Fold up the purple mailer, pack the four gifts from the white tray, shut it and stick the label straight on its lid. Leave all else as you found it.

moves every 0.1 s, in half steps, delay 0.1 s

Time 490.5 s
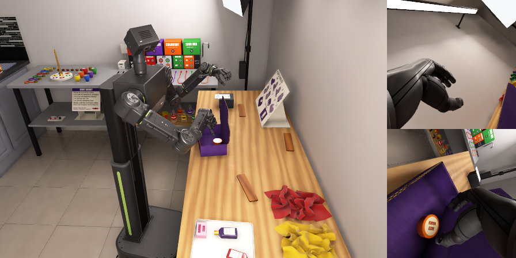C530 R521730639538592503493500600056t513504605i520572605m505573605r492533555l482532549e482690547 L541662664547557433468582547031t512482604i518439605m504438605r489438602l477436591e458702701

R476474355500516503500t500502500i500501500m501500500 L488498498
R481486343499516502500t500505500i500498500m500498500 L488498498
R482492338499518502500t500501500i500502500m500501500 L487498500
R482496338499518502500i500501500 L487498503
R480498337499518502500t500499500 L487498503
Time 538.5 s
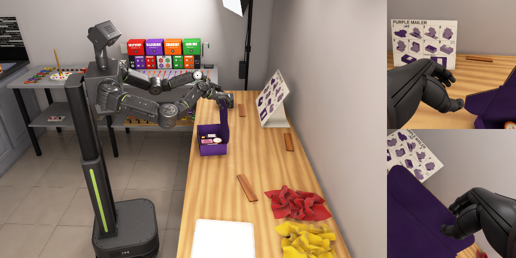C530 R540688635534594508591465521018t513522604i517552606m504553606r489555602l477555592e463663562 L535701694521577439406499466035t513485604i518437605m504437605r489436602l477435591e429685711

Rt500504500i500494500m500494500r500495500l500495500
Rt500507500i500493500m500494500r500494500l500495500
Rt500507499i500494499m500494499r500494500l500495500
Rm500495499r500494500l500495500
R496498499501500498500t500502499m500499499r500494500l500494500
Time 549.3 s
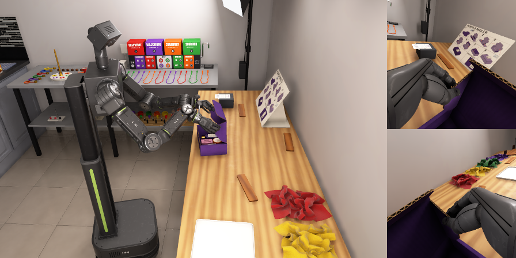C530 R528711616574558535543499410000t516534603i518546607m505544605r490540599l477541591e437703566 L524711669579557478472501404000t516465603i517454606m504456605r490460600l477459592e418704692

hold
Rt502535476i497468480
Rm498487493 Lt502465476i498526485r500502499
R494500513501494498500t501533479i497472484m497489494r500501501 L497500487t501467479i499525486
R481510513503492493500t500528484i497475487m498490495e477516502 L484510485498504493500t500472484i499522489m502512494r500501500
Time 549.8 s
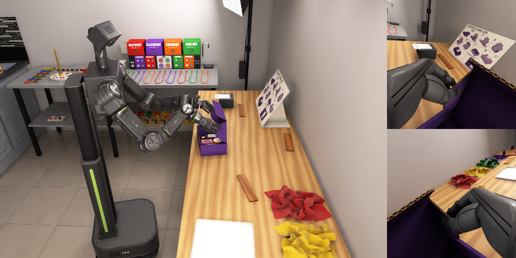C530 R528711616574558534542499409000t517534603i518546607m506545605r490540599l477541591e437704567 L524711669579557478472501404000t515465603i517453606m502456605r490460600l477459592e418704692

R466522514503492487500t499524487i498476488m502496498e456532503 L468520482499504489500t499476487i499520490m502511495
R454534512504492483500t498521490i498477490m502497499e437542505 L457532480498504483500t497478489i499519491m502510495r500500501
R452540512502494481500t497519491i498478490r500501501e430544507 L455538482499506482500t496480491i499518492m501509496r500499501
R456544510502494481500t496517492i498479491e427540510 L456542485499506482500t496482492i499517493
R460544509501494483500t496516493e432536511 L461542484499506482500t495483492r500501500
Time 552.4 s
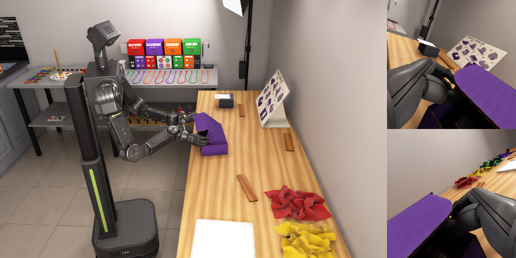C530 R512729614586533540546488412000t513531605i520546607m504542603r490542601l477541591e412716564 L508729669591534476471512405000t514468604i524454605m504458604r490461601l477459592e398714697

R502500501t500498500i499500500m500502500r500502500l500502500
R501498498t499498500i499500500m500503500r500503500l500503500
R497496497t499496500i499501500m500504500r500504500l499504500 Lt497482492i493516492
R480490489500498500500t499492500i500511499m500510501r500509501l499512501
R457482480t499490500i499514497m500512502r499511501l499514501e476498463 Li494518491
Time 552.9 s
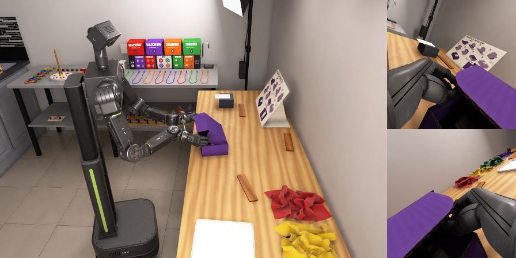C530 R513729614585534540546488412006t513528605i520550607m504545603r490545601l477543591e412716564 L508729669591534476470512405000t514468604i522455605m504458605r490461601l477459592e398714696

R443472472497494503500t500496500i499508497m500506502r499506501l500507500
R440464467493486505500t500494500i498505498m499508501r499508500l501508500
R454460465488476508500t500491500i499505500m499511500r500511500l501510500 Lt499482493i498516492m500503498
R468458469484468513500t500485500i499510501m499516500r500514500l499516500
R480456474482462516500t500482500i500514501m500518500r500517500l500516500
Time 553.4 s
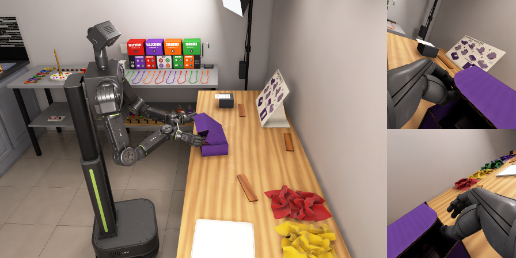C530 R503723608581538545553487416029t513518605i518562605m503559605r489558602l476559592e406714552 L508729668591534475470512405000t512468604i518455605m504457605r490461601l477459592e398714697

R488456477481458518500t500482500i500516500m500517500r500517500l500515498e529434400
R489454478481456518500t500489500r500514500l502509498e536420398
R490456477481456518500t500496500r500508500l501507497e541410402
R489456478479458516500
R491456482478458518500t500501499
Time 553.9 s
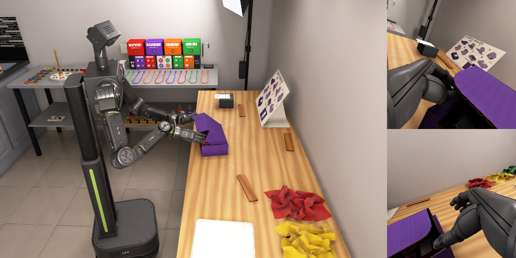C530 R500715604560553559576484437070t512497605i518580605m503580605r489580602l477578591e411700532 L508729668591534475470512405000t512468604i519455605m504457605r490461601l477459592e398714697

R493460492476460517500
R496464505473460517500
R501470518470462515500
R506472528467464512500
R508476535466464511500
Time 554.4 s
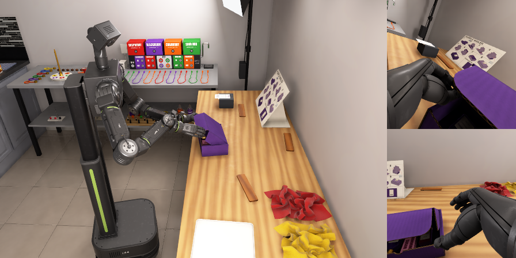C530 R498708603535570562592486464070t513498604i518581605m503581605r489581602l478579590e420683520 L508729668591534475470512405000t512468604i519455605m504457605r490461601l477459592e398714697

R509478540466464511500
R509478543466464511500
R509478543466464511500
R509478543464466509500 Lt500482492i498517491
R509478543464466509500
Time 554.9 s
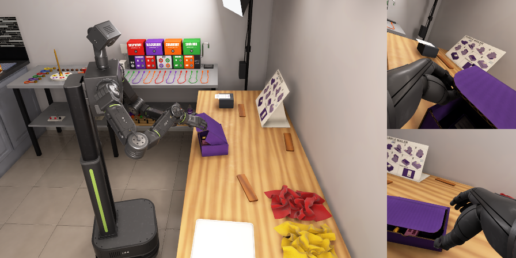C530 R500704610515586549599487492070t513498604i518581605m503581605r489581602l478579590e433679525 L508729668591534475470512405000t512468604i519455605m504457605r490461601l477459592e398714697

R511482550464466509500
R513486560462468505500
R521498579460472501500e582480587 Li500516493
R531510602458476494500e591464607
R536520611459480490500e589450616
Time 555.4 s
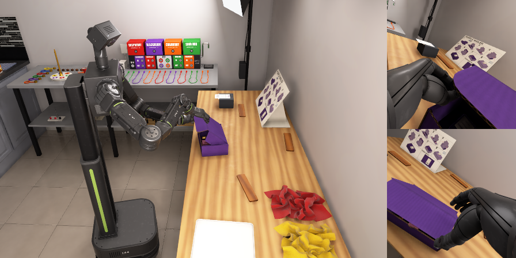C530 R502702621501597526598494518070t513498604i518581605m503581605r489581602l478579590e447676537 L508729668591534475470512405000t512468604i516456605m504457605r490461601l477459592e398714697

R534524610463484485500e578446617
R526518583472490487500e554456592
R515510548e530472555
hold
hold
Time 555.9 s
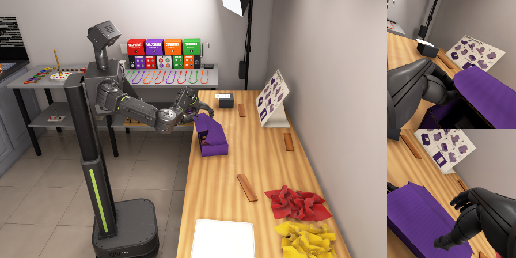C530 R509706639506600502595494530070t513498604i518581605m503581605r489581602l478579590e461667558 L508729668591534475470512405000t512468604i515456605m504457605r490461601l477459592e398714696

hold
hold
hold
R497514497 Lt501477490i501518491r500501500
R497528495 Lt504465479i501524485m500507496r500502499
R498540493 Lt505461474i500527482m500509495r501503498
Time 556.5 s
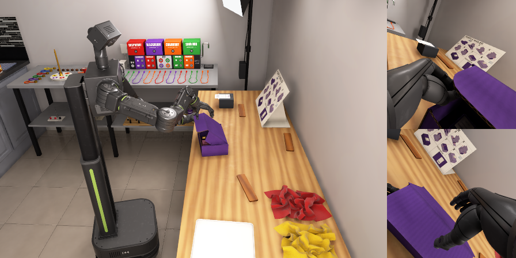C530 R509707640507600502595493530070t513498604i518581605m503581605r489581602l478579590e462667559 L508729668591534475470512405000t512468604i516456605m504457605r490461601l477459592e398714697

R498542493 Lt503469483i500521488m500507497r500502499
R498530493 L498500499t500489496i500507497m500502499r500499500
R497516497 Lt499501500i499499500m501499500r499497501l500499500
L500498497t499502500i499499500m500498500r500496501l500498500
L500498497500500500500t499502500i499499500m500497500r500496501l500497500
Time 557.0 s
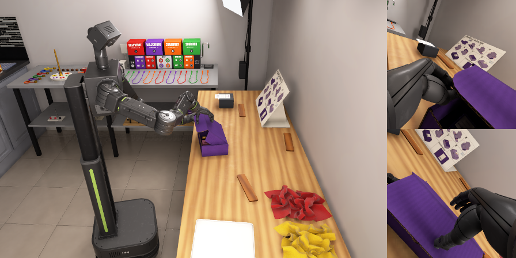C530 R509714639507600502595493530070t513498604i518581605m503581605r489581602l478579590e460670558 L508729668591534475470512405000t513468604i517455605m503457605r490462600l477459592e398714696

Rt500500501 L498496496t500503500i500498500m500497500r500497501l500497500
L493496497t500506500i500494500m501492500r500492501l500495500
L475488503t500511500i501487499m501487500r500483501l500485500
L453482511t500502500i501494499m500496500r500492501l500493500e469504529
L438476519503504503500t500504500i501494500m500495500r500491500l500492500
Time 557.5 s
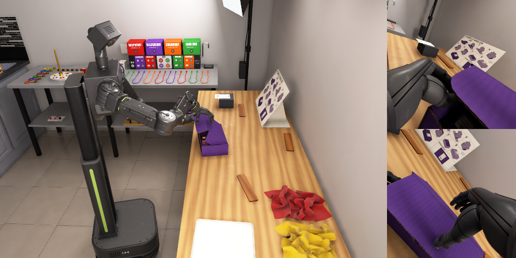C530 R509714639506600502595493530070t513498605i518581605m503581605r489581602l477579590e460670558 L507729668591534475470512405013t512475604i516448605m504449605r490453602l477452592e397714696

L437474524505512507500t500507500i501494500m500493500r500491500l500490500
Rt500499499 L454480525508522512500t500514500i501488500m500486500r500486500l500485500
L474486525510532516500t500514500i500487500m500485500r500488501l499486500
L491490524513538519500r500490500l500491500
L497492523514540521500
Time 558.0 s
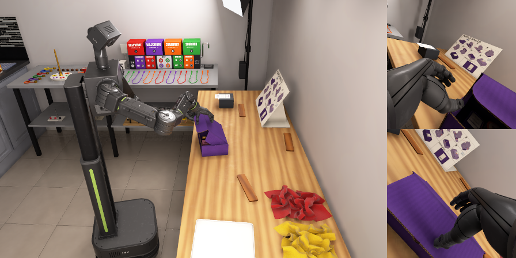C530 R509714639507600502595493530070t513498605i518581605m503581605r489581602l477580590e460670558 L496725672586541468460514409041t512487604i518434605m504434605r490435602l477433592e389714708

L497492523515540523500i500499500l500497500
L496492520515540523500l500498500e520442586
L499494520516540521500e527436581
Rt500501500 L505496517516540521500
L514498511518538522500
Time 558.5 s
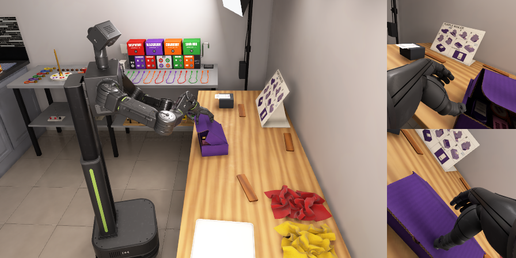C530 R509714639507600502595493530071t513497604i518581605m503581605r489581602l477580590e460670558 L496724676566557451434514426050t512492604i517430605m504429605r490429602l477427592e391704726

L526500506520536524500
L536502501521536525500
Rt500501501 L541504497524536525500
L543504494524536525500
L543506494524534525500
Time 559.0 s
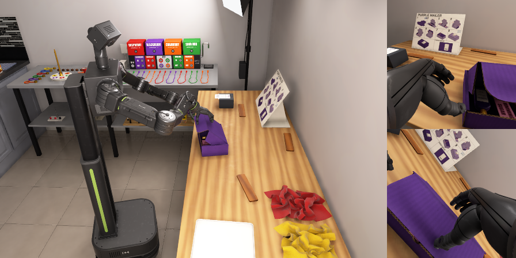C530 R509714639507600502595493530070t512498604i518581605m503581605r489581602l477580590e460670558 L500725677541573446415510449050t512492604i517430605m504429605r490429602l477427592e402691734

L545504492522534523500
L545506492522534523500
L543504491524534522500
L539504493522532520500
L527500496516522515500
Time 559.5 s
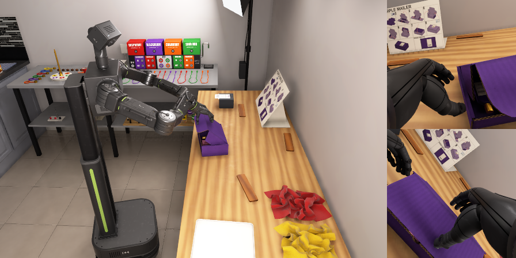C530 R509714639507600502595493530070t512498605i518581605m503581605r489581602l477580590e460670558 L509728675515587452404501472050t512492604i517430605m504429605r490429602l477427592e418679732

hold
hold
Rt500500499
hold
L498500499
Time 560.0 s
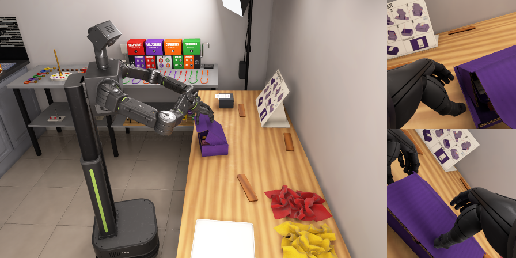C530 R509714639507600502595493530070t513498605i518581605m503581605r489581602l477580590e460670558 L513728675505590458402496482050t512492604i517430605m504429605r490429602l477427592e424674729

hold
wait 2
R497498497 L497498497
Rt500500501
hold
hold
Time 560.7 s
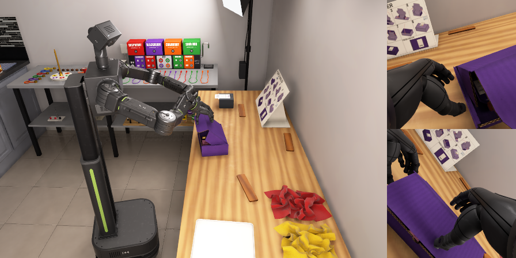C530 R509714639507600502595493530070t513498604i518581605m503581605r489581602l477580590e460670558 L513728675505590457402496482050t512492604i517430605m504429605r490429602l477427592e424675729

hold
R498500499
hold
R498504499t500498500i500502500m500502500r500502500l499503499 L499506494e508496493
R501512498t500497500 L499520486
R503522500 L499532482
R503528500 L499538482
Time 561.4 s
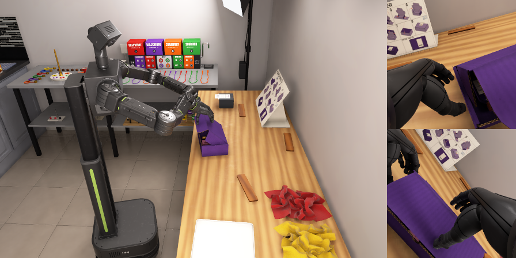C530 R509715638507600502595493530073t513497605i518583605m503582605r489582602l477582589e460670558 L513729674505590457402496482050t512492604i517430605m504429605r490429602l477427592e424674728

R503528500t500499499 L500536484
R503528500t500500499 L500530487
R502526501502498494500t500504500i499496500m500497500r500497500l500497501 L499522492501500498500
R500520500506498487500t500509502i499495501m500498500r500494500l500495502
R500518500506500479500
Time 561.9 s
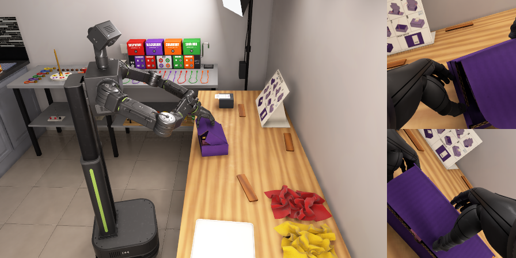C530 R510720639507600502595493530076t513494604i518583605m503582605r489582602l476583589e459673559 L513736671505590457402496482051t513493604i517430605m504429605r490429602l477427592e425678725

R501516498508500478500t501511502i500495501m500498500r500495500l500496502
R501516498506500477500
R501516498508500478500i501495500
R501516498508500478500t501506500 L498510496t499500501
R501514498508500478500m500499500e488518493 Li501499501
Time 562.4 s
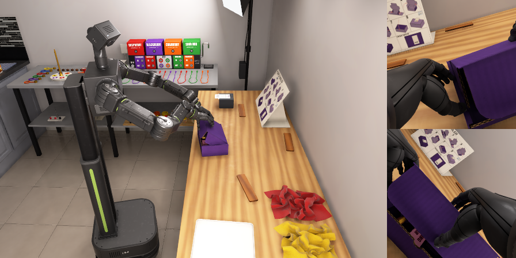C530 R511723639522597507593477530067t512500605i518579606m503579605r489576602l476577591e456677556 L513736671505590458402496482050t513492604i517430605m504429605r490429602l477427592e426678724

R501512498506500479500
R501512498506500479500t501507500i499496500m500498500r500498500l500498500
R504510498507500482500m500498500r500497500
R504510498507500482500t502507500i499496500m500497500l500498500 Lt498500500
R504508498504500485500t502507500i500495500m500497500r500497500l500498500
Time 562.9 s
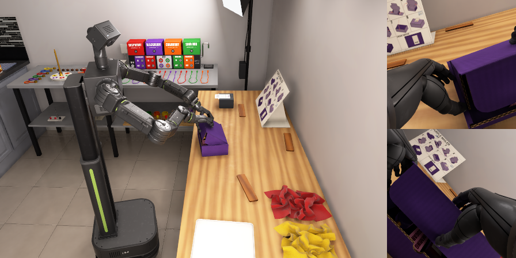C530 R511725639536593511588462528062t511502605i518576605m503578605r489574602l477574592e454681555 L513736672505590458402496482050t513492605i518430606m504429605r490429602l477427592e426678724

Rt503507500m500497500r500497500l500498500 Li500500499
Rt502507500i500494500m500497500r500497500l500497500 Lt498501500
Rt502507500m500497500r500497500l500497500
Rt502508500i499494500m500497500r500497500
Ri499494500l500498500
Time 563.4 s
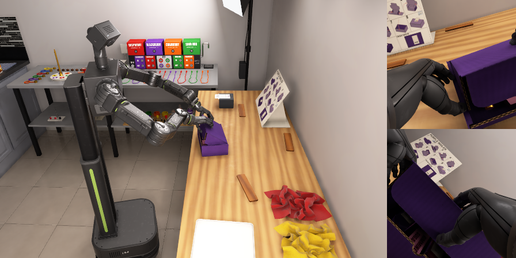C530 R512726639542590513586456528057t512504604i518574605m503574605r489570602l477571591e452683554 L513736671504590458402496482050t513492605i518430605m504429605r490429602l477427592e426678724

Rr500499500
R498504499501502498500
R494514498502502488500t502507500 L498512496501500498500
R490526497503502477500 Lt498500500
R487536497502500468500r500499500
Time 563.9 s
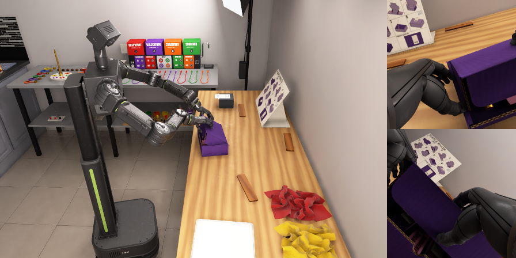C530 R511726639543589513585455527055t512506604i517574605m503573605r489569602l477569591e452684554 L513736671504590457402496482050t513492605i518430605m504429605r490429602l477427592e426677724

R487538497502500468500 Li500500501
R490528497500500487500
R494516498498500509500 Lt497501500
R497504497495498529500t501504501i500496501e520474498
R500496497491498539500t500503501m500499500
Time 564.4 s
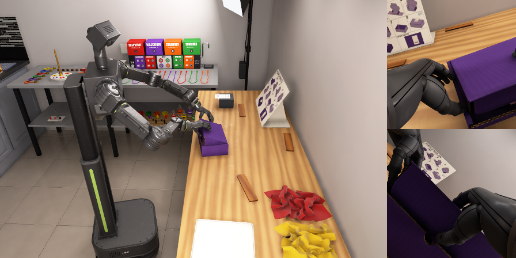C530 R510731638556582514577442527054t513506604i517573605m503573605r489569602l477569591e447690555 L513736671504590458402496482050t513492605i518430605m504429605r490429602l477427592e426678724

R500494497490498544500t499502500i500497500 Li499499500
R500494497491498546500t499507500i500494500m500498500 Lt497500500
R500496497491498546500i500495500r500499500
R498498496488496547500t499506500i500494500m500497500l500499500
R498500496486496546500m500496500l500498500
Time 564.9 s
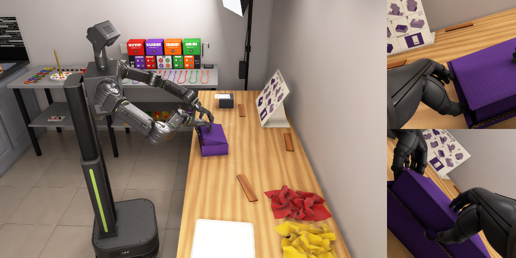C530 R508731638528595509590470531051t514509605i518572605m503573605r489568602l477569591e453682555 L513736671505590458402497482050t513493604i517430606m504429605r490429602l477427592e426678724

R500502497485494544500t500505500i500494500m500495500r500499500l500497500 Li500498500
R500508500486494543500t500506499i500493500m500494500e527466530
R500514500486494540500t500507499i500493500r500499500l500498500
R498522499488496531500t500504499m500495499l500497500 Lt497499500
R498524499494498521500t500498500i500499500m500499500r500503500l500498501 Li500498500
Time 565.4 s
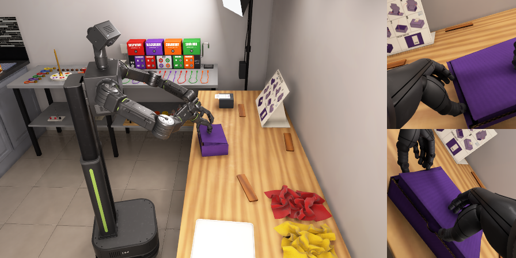C530 R507732637498600499593502536040t513515604i518567605m503569606r489567602l477566591e458675560 L513736671505590458402497482050t513492604i517430605m504429605r490429602l477427592e426678724

R498518499497498510500t499490500i500505500m500504500r500505500l500508500
R498508499t499490500i500508499m500505500r500505500l500510500 L497510497i500497500
Ri500508500m500505500
Ri500507500m500504500
Ri499505500m500503500 L500500500500500500500
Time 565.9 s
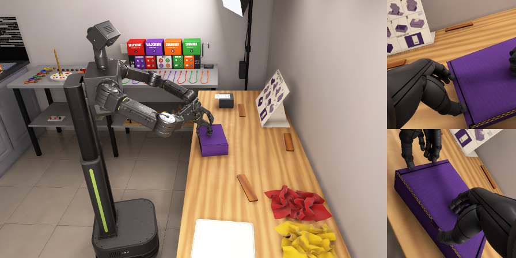C530 R507735637489599496592512537050t512508604i518571605m503570605r489572602l477574592e459675562 L513736671505590458402496482050t513492604i517430605m504429605r490429602l477427592e426678724

Rm500502500
hold
Ri500503500
Ri500502500 Lt500499500
R498500499
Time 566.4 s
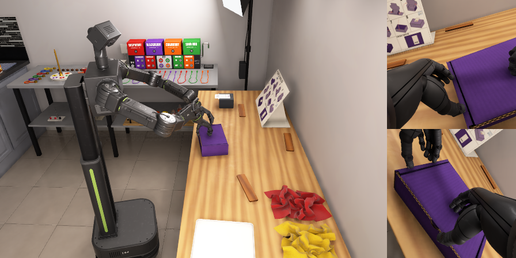C530 R507735637489599496592512537054t512507604i517574605m503573605r489572602l477574592e459675562 L513736671504590458402496482051t511492605i517428605m504429605r490429602l477427592e426678724

R497490497501500496500 L497496500i501500500
R495476493503502493500i500501500 L495488503t501499500
R492462491503502490500i500499500m500499500 L493468515501500498500
R490454490504500488500i500497500 L491448526t502500500i500501500
R490462490503500490500 L491436536
R494476495 L493434538
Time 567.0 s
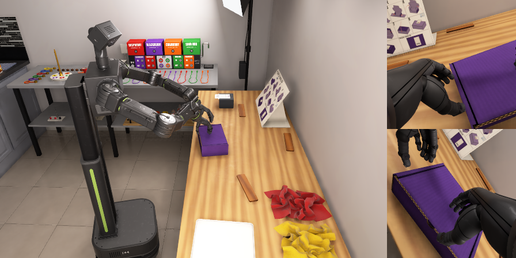C530 R507730636494600497593507536054t512507604i517574605m503573605r489572602l477574592e459674559 L513732673505591458402497482050t512491605i518428605m504429605r490429602l477427592e424676727

L496450530
hold
L498488506
L497496500
hold
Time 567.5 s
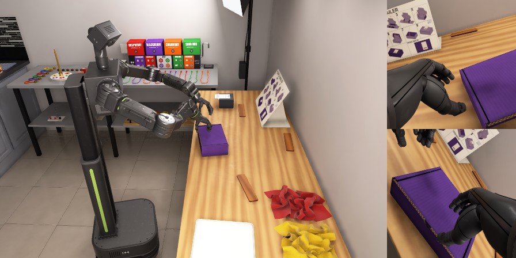C530 R506727636497600498593504536053t512507604i517572605m503572605r489572602l477574592e459673557 L512723679505591458402497482050t513492605i518429605m504429605r490429602l477427592e423671732

hold
R499486492509494489500t500505500i500496500m500496500r500496500l500496500 L492492504504502501500
R502474481515488479500t500511500i500490500m500491500r500491500l500490500 L485484509510504500500
R504464473520482470500t500513500i500488500m500488500r500488500l500488500 L480476512513506500500
R504460470522480466500t500511500i500488500m500488500r500488500l500489500 L474472513516506500500
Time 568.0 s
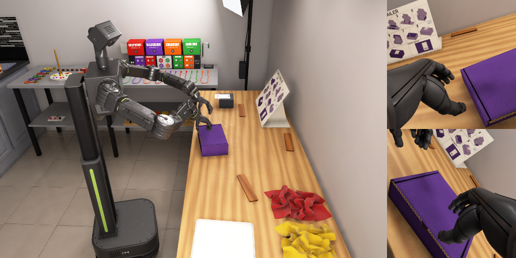C530 R507725634504600503591495540041t512513604i517566605m503567605r489567602l477568592e458673554 L511721680504592461402497483050t513492605i518429605m504429605r490429602l477427592e422671733

R505458471522480466500t501505500i500498500m500499500r500495500l500496500 L473470514517506501500
R505458471522480466500t502519495i500491498m500496499r500496500l500496500 L472470516517506501500
R507460472522480466500t500501500i500498500m500497500 L473470517518508499500e495474516
R507460472525480466500t501508498i500494499m500496499 L475470518518508499500e495472516
R507462472523482465500t502518493i500487497m500492498 L473470517518508499500
